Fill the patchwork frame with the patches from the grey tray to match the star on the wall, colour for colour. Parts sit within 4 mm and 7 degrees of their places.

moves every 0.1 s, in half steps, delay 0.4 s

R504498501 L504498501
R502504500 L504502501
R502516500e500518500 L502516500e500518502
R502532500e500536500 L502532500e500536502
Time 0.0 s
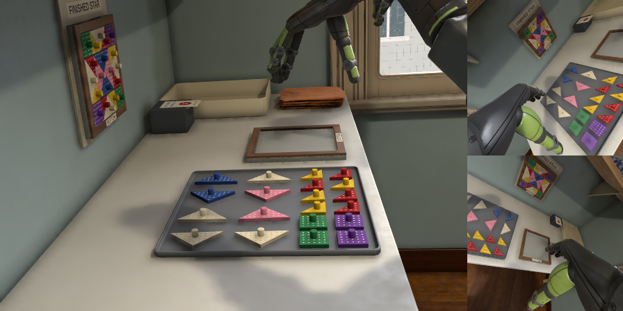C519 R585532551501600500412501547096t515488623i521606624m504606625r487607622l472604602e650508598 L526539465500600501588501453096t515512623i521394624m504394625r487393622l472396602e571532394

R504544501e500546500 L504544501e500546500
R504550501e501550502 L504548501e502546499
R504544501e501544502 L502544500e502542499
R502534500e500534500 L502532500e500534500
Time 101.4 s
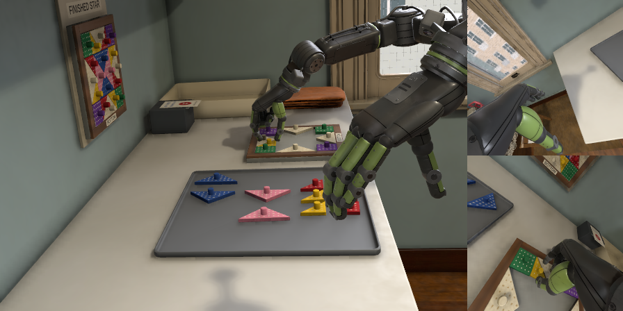C519 R511601587500600499402501520016t515526625i515570625m507544572r491539564l478540557e604543613 L535558392499600500599500512096t515512623i521394624m504394625r487393622l472396602e612552359

R530488402m500500501e471492491
R533490389
R534494385
R536496385500500498500
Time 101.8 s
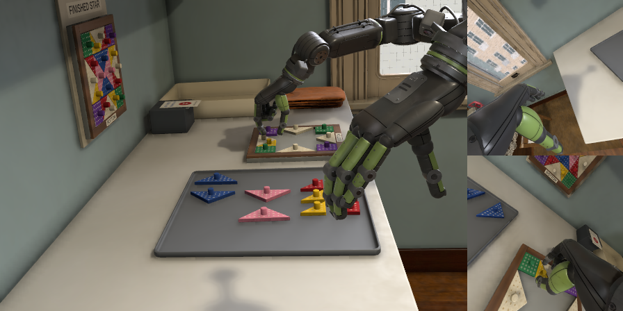C519 R514596577501600500402501520014t515527625i515567626m506544573r491540566l479539559e603542613 L535558392500600500599500512096t515512623i521394624m504394625r487393622l472396602e612552359

R536500387
R534502387e425498451
R534506387
R533508397
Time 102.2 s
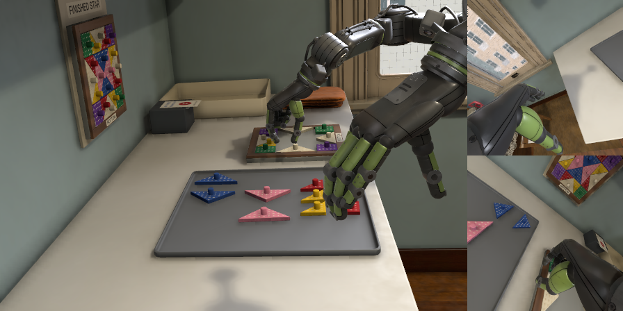C519 R521595553501600500402501520014t515527625i515567626m506544574r491540566l479539559e592542608 L535558392499600500599500512096t515512623i521394624m504394625r487393622l472396602e612552359

R529516416500500500500
R518522443
R512526466
R508520483
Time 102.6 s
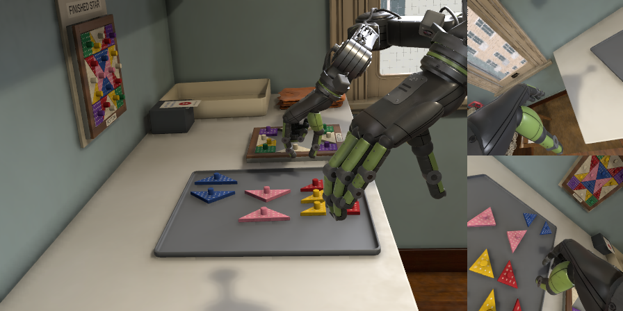C519 R527596531501600500402501520014t515527625i515567626m506544574r491540566l479539559e580542600 L535558392500600500599500512096t515512623i521394624m504394625r487393622l472396602e612552359

R503508495
hold
hold
hold
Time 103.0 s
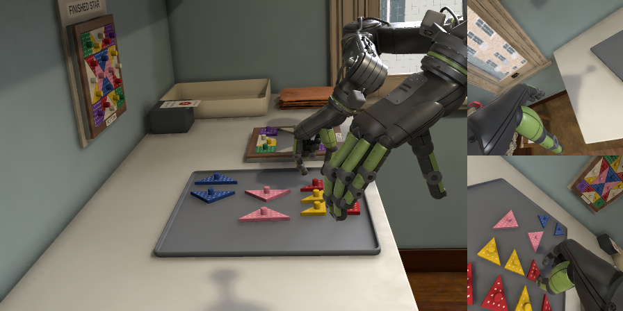C519 R531602519501600501402500520014t515527625i515567626m506544574r491540566l479539559e570546589 L535558392499600500599501512096t515512623i521394624m504394625r487393622l472396602e612552359

hold
R501500504
hold
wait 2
R501508502t500506500i500495500
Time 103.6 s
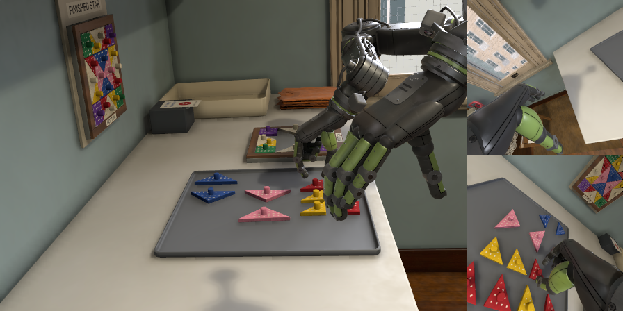C519 R531602519501600500402501520014t515527625i515567626m506544574r491540566l479539559e570546589 L535558392499600500599500512096t515512623i521394624m504394625r487393622l472396602e612552359

R501516502
R502514500t500506500i500494500
R502508500t500506500i500494500
R502504500t500505500i500494500
